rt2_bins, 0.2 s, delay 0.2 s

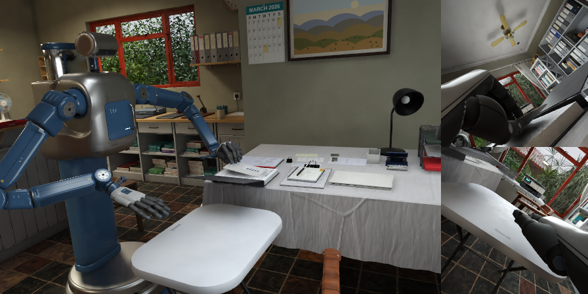R 405 -174 687, 29 6 -95, 96 -3 29, 42, tips 79 147 106, 38 204 137, 6 218 144, -25 205 139, -56 171 125. L 579 411 813, 68 -55 -49, -37 32 -87, 1, tips 22 -54 177, 30 -76 178, 5 -77 177, -18 -76 172, -39 -76 155. Camera 1390 -1308 1346, -44 87 -22, 90 44 -7

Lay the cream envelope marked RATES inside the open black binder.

0 128 128 128 128 128 128 177 128 128 128 128 128 128 128 128 128 128 128 128 128 128 128 129 127 131 135 138 128 255 127 135 130 129 124 129 128 127 129 128 128 128 128 128 128
